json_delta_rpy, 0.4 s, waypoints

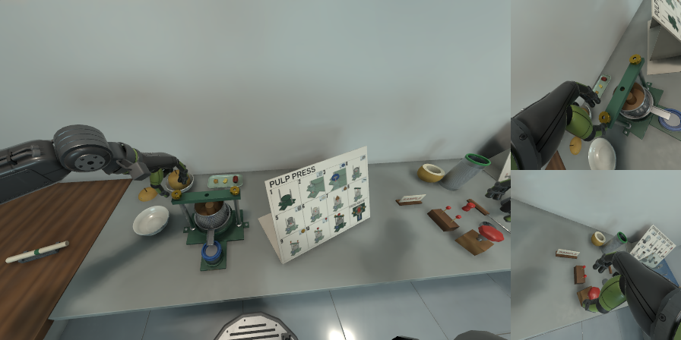R 325 -717 227, 1 1 -100, 86 -51 0, 66, tips 14 6 124, 24 88 125, 6 88 125, -10 40 66, -21 39 60. L 452 199 255, 0 0 -100, -84 54 0, 42, tips 16 -18 124, 24 -75 125, 7 -75 125, -10 -40 66, -22 -39 60. Base. Camera 104 -9 624, 73 -6 -68, -8 -100 0

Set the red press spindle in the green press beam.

{"right": {"position": {"x": -13.7, "y": -79.4, "z": -45.5}, "rotation": {"roll": -0.4, "pitch": 0.2, "yaw": -4.1}, "thumb": {"thumb_x": 0.1, "thumb_y": -0.2, "thumb_z": 0.0}, "index": {"index_x": 0.0, "index_y": 0.2, "index_z": 0.0}, "middle": {"middle_x": 0.0, "middle_y": 0.2, "middle_z": 0.0}, "ring": {"ring_x": 0.0, "ring_y": 0.0, "ring_z": -0.7}, "little": {"little_x": 0.2, "little_y": 0.2, "little_z": -0.6}}, "left": {"position": {"x": 0.0, "y": -0.2, "z": 0.6}, "thumb": {"thumb_x": 0.7, "thumb_y": 0.7, "thumb_z": 0.0}, "index": {"index_x": 0.0, "index_y": -0.1, "index_z": 0.0}, "middle": {"middle_x": -0.5, "middle_y": -0.5, "middle_z": 0.0}, "ring": {"ring_x": -0.2, "ring_y": 0.1, "ring_z": -0.7}, "little": {"little_x": 0.2, "little_y": -0.1, "little_z": 0.0}}, "base": {"forward": 0.0, "left": -0.1, "turn_left": 0.0}}
